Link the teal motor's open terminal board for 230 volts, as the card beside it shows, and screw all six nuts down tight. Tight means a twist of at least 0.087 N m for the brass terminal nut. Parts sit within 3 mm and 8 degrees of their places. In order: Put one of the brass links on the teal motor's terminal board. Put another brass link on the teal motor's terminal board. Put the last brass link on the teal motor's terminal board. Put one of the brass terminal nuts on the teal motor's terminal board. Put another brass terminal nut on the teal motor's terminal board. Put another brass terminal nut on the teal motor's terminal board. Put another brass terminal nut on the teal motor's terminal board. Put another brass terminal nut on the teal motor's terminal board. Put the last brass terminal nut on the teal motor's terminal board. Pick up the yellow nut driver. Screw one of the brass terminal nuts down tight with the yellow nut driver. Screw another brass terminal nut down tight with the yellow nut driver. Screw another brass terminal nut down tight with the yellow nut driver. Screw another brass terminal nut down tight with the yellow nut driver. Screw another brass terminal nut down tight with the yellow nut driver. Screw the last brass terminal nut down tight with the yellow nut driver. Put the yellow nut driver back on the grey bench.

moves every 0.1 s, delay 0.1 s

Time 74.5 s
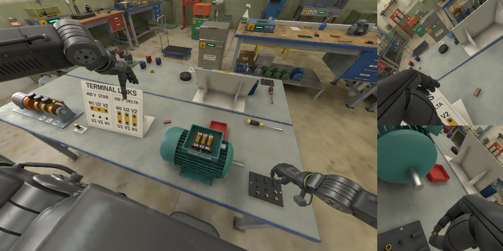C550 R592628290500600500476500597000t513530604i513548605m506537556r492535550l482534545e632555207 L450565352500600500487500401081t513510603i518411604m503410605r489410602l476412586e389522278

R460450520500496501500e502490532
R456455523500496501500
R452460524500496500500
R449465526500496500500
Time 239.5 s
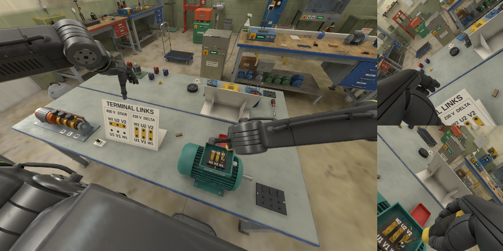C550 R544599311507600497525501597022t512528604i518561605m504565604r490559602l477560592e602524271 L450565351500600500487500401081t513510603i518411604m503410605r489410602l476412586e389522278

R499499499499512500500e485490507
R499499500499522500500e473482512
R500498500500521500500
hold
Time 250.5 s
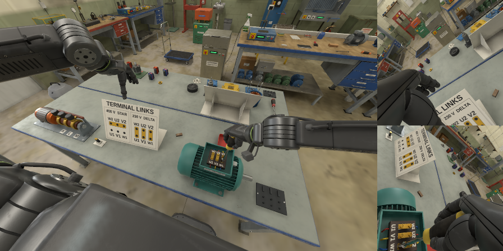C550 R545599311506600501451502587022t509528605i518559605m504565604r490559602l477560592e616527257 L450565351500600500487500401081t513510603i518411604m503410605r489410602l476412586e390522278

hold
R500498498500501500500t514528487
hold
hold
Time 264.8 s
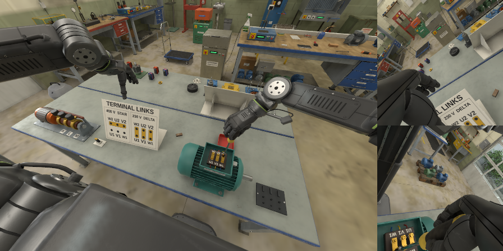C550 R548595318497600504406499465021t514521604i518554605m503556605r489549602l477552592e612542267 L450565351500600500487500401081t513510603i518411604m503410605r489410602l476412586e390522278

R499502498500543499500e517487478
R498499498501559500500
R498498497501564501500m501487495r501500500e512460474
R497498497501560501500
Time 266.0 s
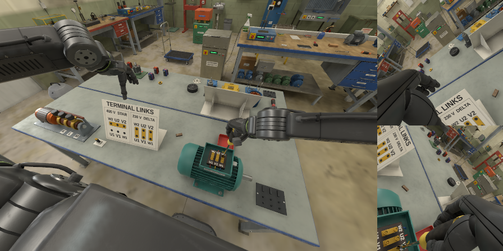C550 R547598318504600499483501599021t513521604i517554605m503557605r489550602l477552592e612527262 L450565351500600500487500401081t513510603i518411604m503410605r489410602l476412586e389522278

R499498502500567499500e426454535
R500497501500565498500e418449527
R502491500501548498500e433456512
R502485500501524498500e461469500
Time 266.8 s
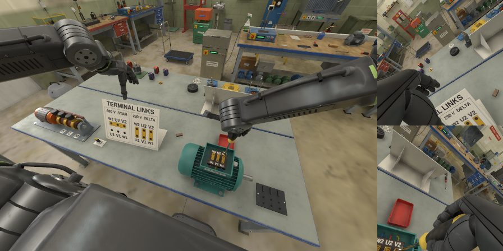C550 R547594320504600497567500575021t513521604i517554605m503557605r489550602l477552592e587506272 L450565351500600500487500401081t513510603i518411604m503410605r489410602l476412586e391521278

R500499495500433500500e556518469
R500498495500433500500e557530469
R501499495500437500500e551531471
R503499496501442501500e532518477
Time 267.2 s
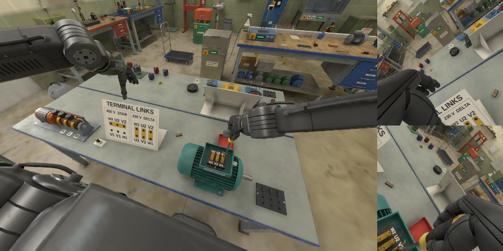C550 R546594319505600499498501600021t513521604i517554605m503557605r489550602l477552592e604511262 L450565351500600500487500401081t513510603i518411604m503410605r489410602l476412586e389522278

R504499497501447501500e519512485
R503498499501451502500t500526490m502486494e521528491
R502497500501453502500e524550497
R502498499500450502500
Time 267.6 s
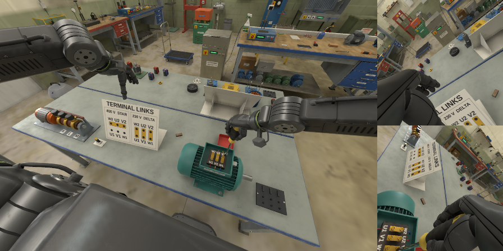C550 R547594318505600503430501572021t513521604i517554605m503557605r489550602l477552592e613518256 L450565351500600500487500401081t513510603i518411604m503410605r489410602l476412586e389522278

R504499498500444501500
R504499498500438502500
R503499498500434502500e483534531
R501498498499442502500e478519531
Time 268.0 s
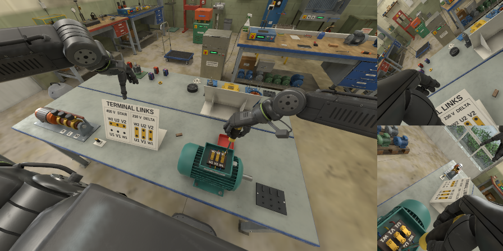C550 R548593318503600505403502526021t512521604i518554605m504557605r489550602l477552592e618536259 L450565351500600500487500401081t513510603i518411604m503410605r489410602l476412586e389522278

R500498499499463502500
R499498499500483501500
R500499498500495500500
R501499497
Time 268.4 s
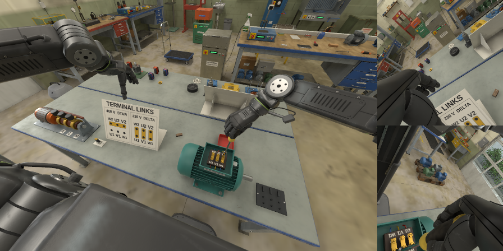C550 R549593318498600504406499467021t512521604i518554605m504557605r489550602l477552592e613541266 L450565351500600500487500401081t513510603i518411604m503410605r489410602l476412586e390522277

hold
R501502498
R500508499499500499500
R499511499498500499500
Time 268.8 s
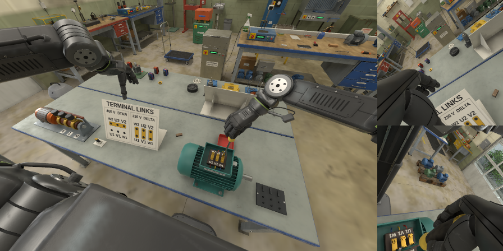C550 R548593318498600504406499465021t512521604i518554605m504557605r489550602l477552592e612541267 L450565351500600500487500401081t513510603i518411604m503410605r489410602l476412586e389522278

R499511499
R500507498499510500500e503501497
R500504498500531500500e514492483
R500502498501551500500t502527490m500486494e520481473
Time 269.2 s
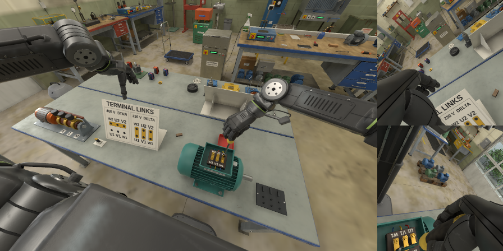C550 R548597318499600502406500467021t512521604i518553605m504557605r489550602l477552592e612542267 L450565351500600500487500401081t513510603i518411604m503410605r489410602l476412586e390522278

R500502498501563500500
R500502499501563501500
R499501499501556501500e496452487
R498501499500549501500e487451495
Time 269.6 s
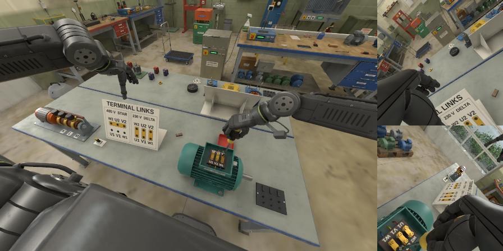C550 R548597319502600503405501531021t512521604i517553605m503556605r489550602l477552592e617533259 L450565352500600500487500401081t513510603i518411604m503410605r489410602l476412586e390522279

R498502498500547501500e490472499
R498502498500549501500e497498503
R499502500501554501500
R501501502502560501500
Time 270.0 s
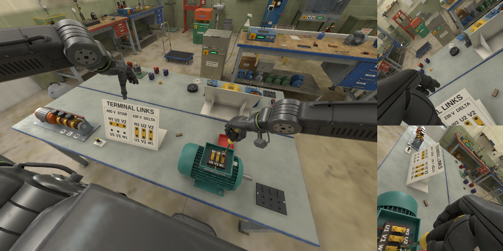C550 R548597318503600501432501573021t512521604i517553605m503556605r489550602l477552592e615522257 L450565352500600500487500401081t513510603i518411604m503410605r489410602l476412586e390522278

R502501503502564500500e477505530
R501501503502566500500e462492537
R499501502501567500500e444473539
R499501501501567499500e429458536
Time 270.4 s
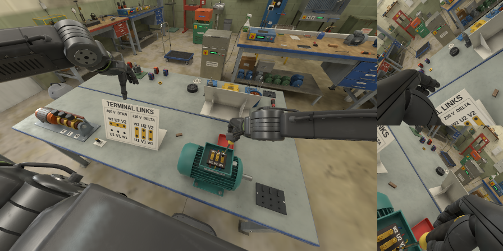C550 R547597319503600499505501600021t512521604i517553605m503556605r489550602l477552592e609525266 L450565352500600500487500401081t513510603i518411604m503410605r489410602l476412586e389522278

R501500500500564498500e422453528
R502494499501546498500e442464514
R503488499501521499500t503527490e474481502
R503488498501487499500
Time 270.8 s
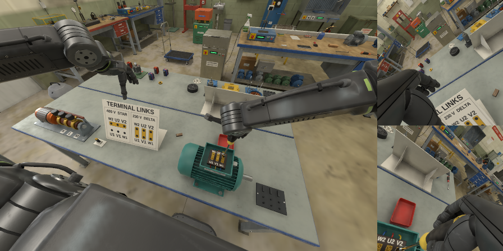C550 R548597319502600498570500572021t512521604i517553605m503556605r489550602l477552592e587511275 L450565351500600500487500401081t513510603i518411604m503410605r489410602l476412586e390522278

R503493497500459500500
R501498495500441500500e542501474
R500500495500435500500e546505470
R499500495500433500500e550515468
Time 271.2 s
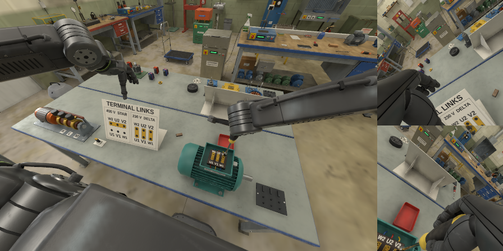C550 R548594319503600499544500590021t513521604i517553605m503556605r489549602l477552592e593509269 L450565351500600500487500401081t513510603i518411604m503410605r489410602l476412586e390521278

R499501496501434500500e552527469
R501501497501439501500t501527490r500500501e542526474
R502501497501445501500
R503500497501450501500e511505489
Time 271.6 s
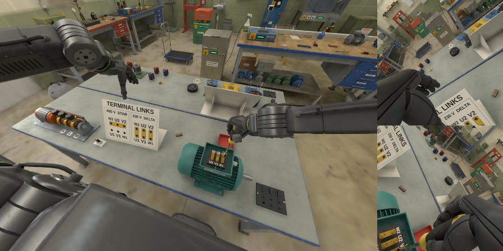C550 R547595318504600500469501595021t513521604i517553605m503556605r489550602l477552592e609515260 L450565352500600500487500401081t513510603i518411604m503410605r489410602l476412586e390522278

R501499499501454501500m501486493r500502500e517523493
R500498500501456501500e524549497
R501499499500455502500e523565502
R504500498500448502500m502486494r501496498
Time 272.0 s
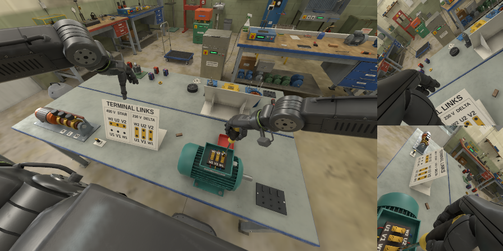C550 R547595318503600502427501568021t513521604i517553605m502556605r489551603l477552592e615522257 L450565351500600500487500401081t513510603i518411604m503410605r489410602l476412586e390522278

R505501497500440502500
R503501497500435501500
R501501498500438501500e477525532
R499504498499457501500
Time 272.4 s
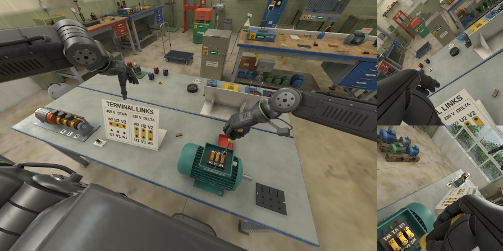C550 R548596318501600503400500503021t513521604i517553605m503556604r490550602l477552592e616541261 L450565351500600500487500401081t513510603i518411604m503410605r489410602l476412586e389522278

R499506499499483501500
R499505498500517500500
R500503498500543499500e518486477
R501502497500560499500
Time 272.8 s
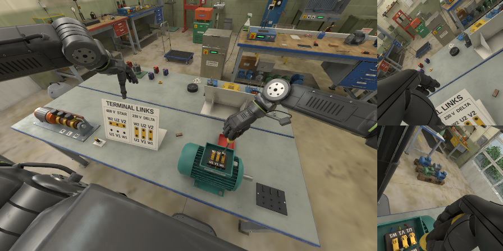C550 R548596318498600502405499469021t513521604i517553605m503556604r490550602l477552592e613544265 L450565351500600500487500401081t513510603i518411604m503410605r489410602l476412586e390522277

R500502498500565500500r500498500
R498501499501562501500
R497501500501556501500
R498502499500553501500
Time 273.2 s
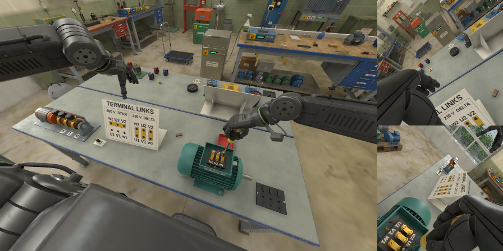C550 R548597319503600503410501543021t513521604i517553605m503556604r490550602l477552592e618534258 L450565352500600500487500401081t513510603i518411604m503410605r489410602l476412586e389522279

R498502499500553501500
R499501500501556501500
R500501501502560501500
R500501502502564500500
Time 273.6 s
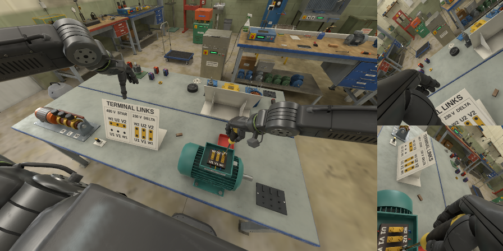C550 R548597318503600500452502588021t513521604i517553605m503556604r490549602l477552592e616525258 L450565352500600500487500401081t513510603i518411604m503410605r489410602l476412586e390522278

R500501502502567500500e459487539
R499501502501567500500e440465540
R500501501501567499500e424448535
R501499501501563498500e421450526
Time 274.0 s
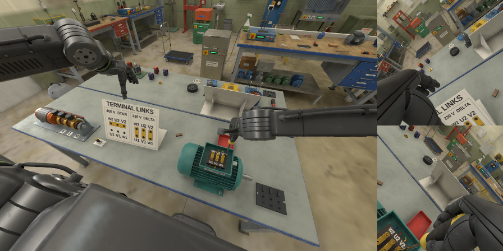C550 R547597319502600498526501597021t513521604i517553605m503556604r490549602l477552592e604523269 L450565352500600500487500401081t513510603i518411604m503410605r489410602l476412586e389522278

R502493500501544498500
R502488499501518499500t500527490m501487495r500500499
R503488498501484499500
R503492497501457500500
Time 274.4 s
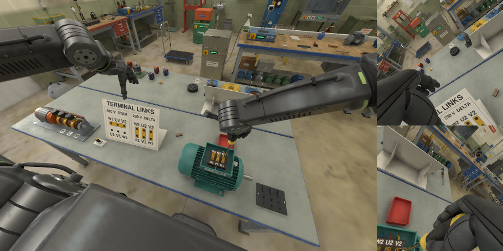C550 R548595319502600497573500568021t513521604i517553605m503556604r490550602l477552592e587510274 L450565351500600500487500401081t513510603i518411604m503410605r489410602l476412586e391521278

R502496495501441500500r500498499
R499498495500435500500e547505469
R498499495500433500500e550515468
R499499496500434500500e551526469
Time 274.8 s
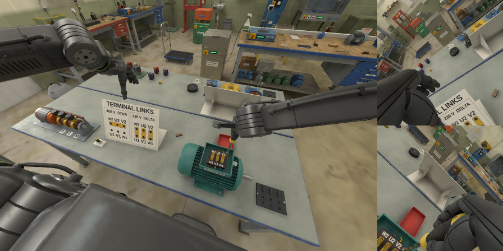C550 R547594319503600499524500597021t512521604i517553605m503556605r489550602l477552592e598509267 L450565351500600500487500401081t513510603i518411604m503410605r489410602l476412586e389522278

R501499497500439501500e542525473
R503499497501445501500
R502498498501450502500e514509488
R501497499501453502500e518528494
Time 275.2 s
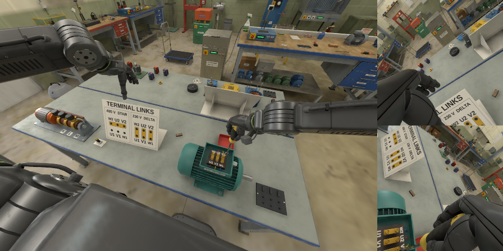C550 R547594318504600500452502588021t512521604i517553605m503556605r489550602l477552592e611516257 L450565351500600500487500401081t513510603i518411604m503410605r489410602l476412586e389522278

R501497500501454502500e522549499
R502498498500451501500
R503499498500444502500
R503499497500438502500
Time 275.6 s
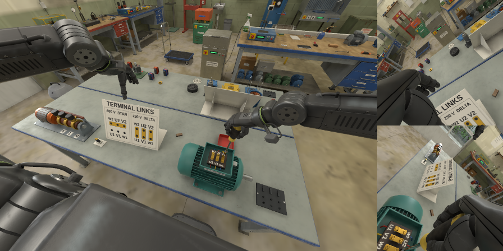C550 R548594318503600503413501549021t512521604i517553605m503556605r489550602l477552592e618528256 L450565351500600500487500401081t513510603i518411604m503410605r489410602l476412586e390522278

R502499498500434502500e482531531
R500498498500443502500
R499498499499463501500e480505524
hold
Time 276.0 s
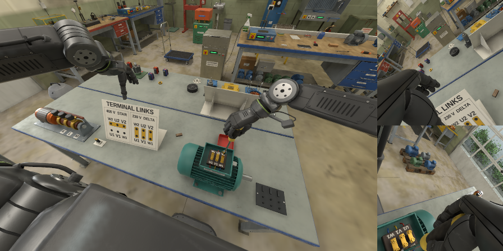C550 R548594318500600504401500487021t512521604i517553605m503556605r489550602l477552592e614540264 L450565351500600500487500401081t513510603i518411604m503410605r489410602l476412586e389522278

hold
hold
Rt502527490i499488495m501486494r500499500
R501502498
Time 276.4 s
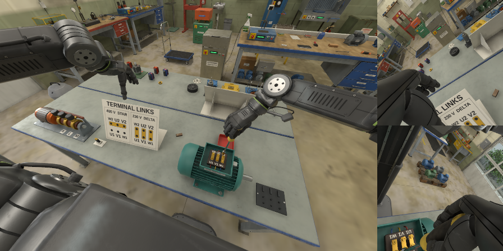C550 R548593318498600502406499465021t512521604i517553605m503556605r489550602l477552592e612540267 L450565351500600500487500401081t513510603i518411604m503410605r489410602l476412586e390522278

R500508498498500498500
R499512498497500497500
R500511498
R500508498499510499500
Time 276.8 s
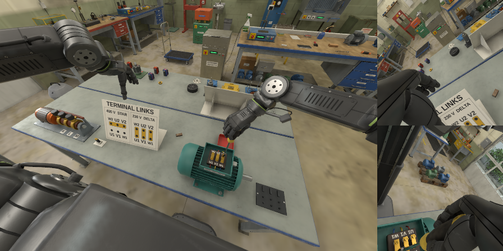C550 R548596318500600500406500465021t512521604i517553604m503556605r489550602l477552592e611541268 L450565351500600500487500401081t513510603i518411604m503410605r489410602l476412586e389522278

R500504498500531500500e514494484
R500502498500551500500e521483473
R500502498500563500500
R499502499500563501500
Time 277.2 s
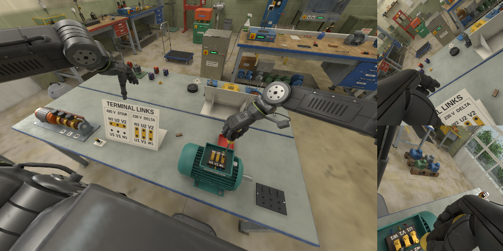C550 R548597318502600499400502493021t512521604i517552604m503556604r489550602l477552592e614539264 L450565351500600500487500401081t513510603i518411604m503410605r489410602l476412586e390522278

R498502500501556501500e498454485
R498502500501549501500
R499502499500544501500e480452499
R499502498500543501500e491480500
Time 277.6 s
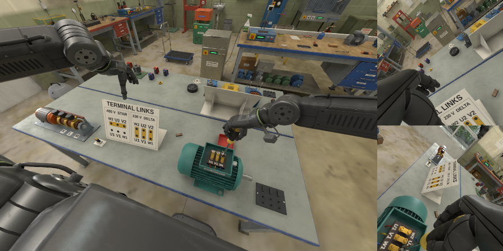C550 R547597319501600499419502558021t512521604i517552604m503556604r489550602l477552592e615524259 L450565352500600500487500401081t513510603i518411604m503410605r489410602l476412586e390522279

R500502498500544501500
R501502500501547501500
R502501502502555500500
R501502503501562500500
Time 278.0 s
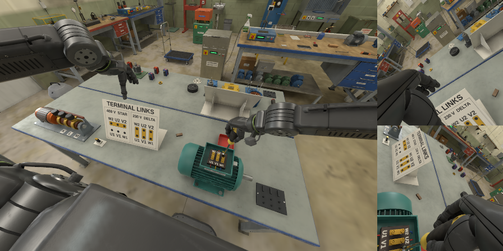C550 R547597318500600498458502591021t512521604i517552604m503556604r489550602l477552592e613520259 L450565352500600500487500401081t513510603i518411604m503410605r489410602l476412586e390522278

R500502503501566500500e464497536
R499502502501567500500e445477537
R500501501501567499500e427459533
R502499500501562498500e428461525
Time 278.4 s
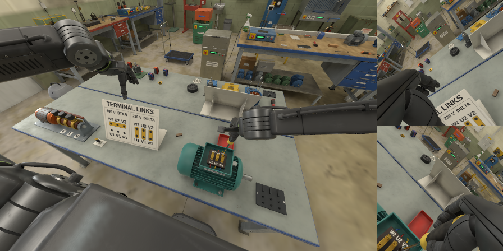C550 R547597320498600498521502598021t512521604i517552604m503556604r489550602l477552592e603520269 L450565352500600500487500401081t513510603i518411604m503410605r489410602l476412586e389522278

R503493499501542498500
R502488498501515499500
R502489497500480500500
R501493496500454500500
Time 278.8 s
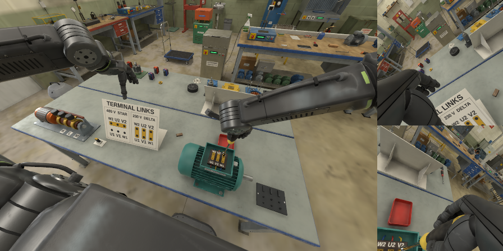C550 R548596320499600500575501567021t513521604i517553604m503556604r489550602l477552592e587509274 L450565351500600500487500401081t513510603i518411604m503410605r489410602l476412586e391521278

R501497495500439500500
R499497495501434500500
R499498496501432500500e551519468
R500498496500434500500e549527470
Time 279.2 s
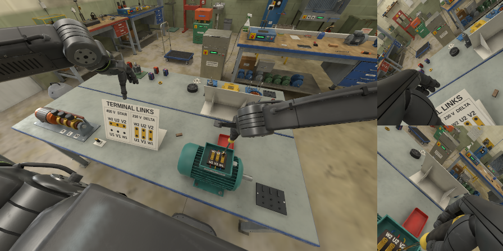C550 R547594319499600499524501597021t513521604i517553604m503556604r489550602l477552592e598510266 L450565351500600500487500401081t513510603i518411604m503410605r489410602l476412586e389522278

R502499496500439501500e537523476
R502498497500445501500e522514484
R502498498501449502500e519524491
R501497499502450502500e522544496
